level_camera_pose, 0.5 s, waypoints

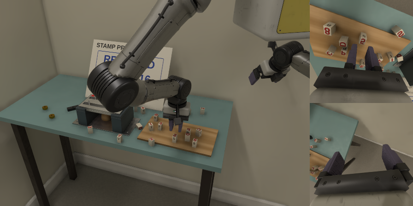R 441 461 958, -11 82 56, 98 0 19, 94. L 80 599 820, 0 100 0, -97 0 23, 23. Base. Camera 1422, 0 52 86, 100 0 0
R610615489489582556598500519094 L520650455500600500403500523023 B500500500

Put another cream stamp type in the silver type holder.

R610615490489582556598500519094 L521649454500600500402500520023
